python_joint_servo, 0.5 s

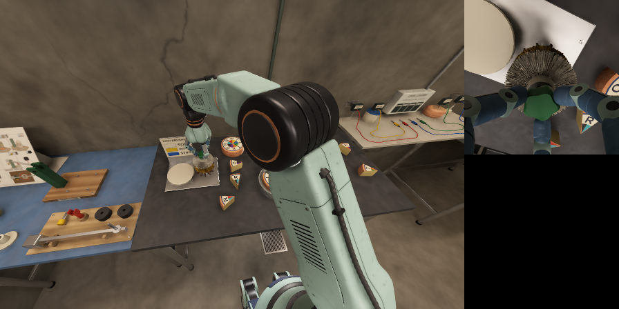R joints -27 31 74 -3 69 125, 512 257 156, 0 0 -100, -12 -99 0, 29, tips 0 -23 146, 19 11 146, -19 12 146. Torso joints 279. Base. Camera 52 198 628, 67 -10 -73, -15 -99 0
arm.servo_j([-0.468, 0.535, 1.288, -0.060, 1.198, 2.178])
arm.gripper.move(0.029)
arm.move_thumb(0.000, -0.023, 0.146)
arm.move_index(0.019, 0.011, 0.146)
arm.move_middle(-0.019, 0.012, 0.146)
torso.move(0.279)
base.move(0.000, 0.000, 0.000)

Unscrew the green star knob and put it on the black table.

arm.servo_j([-0.469, 0.525, 1.299, -0.060, 1.195, 1.075])
arm.gripper.move(0.014)
arm.move_thumb(0.000, 0.004, 0.132)
arm.move_index(-0.014, -0.008, 0.122)
arm.move_middle(0.013, -0.009, 0.122)
